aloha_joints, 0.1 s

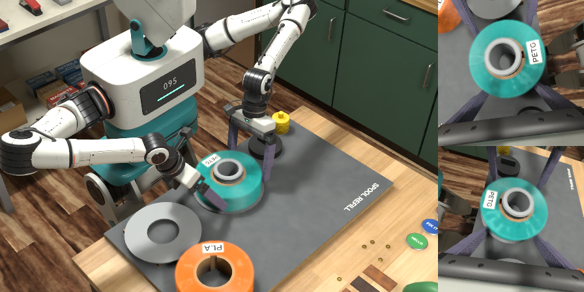R joints 130 53 -126 129 -69 44 -23, 381 -99 52, 15 47 -87, 99 -7 13, 128. L joints -56 147 65 119 110 -59 163, 392 61 52, 11 -22 -97, -99 6 -12, 128. Torso joints 311. Base. Camera 1166 -808 1203, -53 51 -68, 71 70 -2
[-0.975, 2.562, 1.142, 2.078, 1.919, -1.038, 2.849, 1.00, 2.270, 0.921, -2.206, 2.258, -1.208, 0.776, -0.405, 1.00, 0.311, 0.000, 0.000, 0.000]

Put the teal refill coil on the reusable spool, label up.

[-0.976, 2.537, 1.143, 2.088, 1.918, -1.020, 2.829, 1.00, 2.267, 0.950, -2.200, 2.263, -1.197, 0.776, -0.434, 1.00, 0.311, 0.000, 0.000, 0.000]
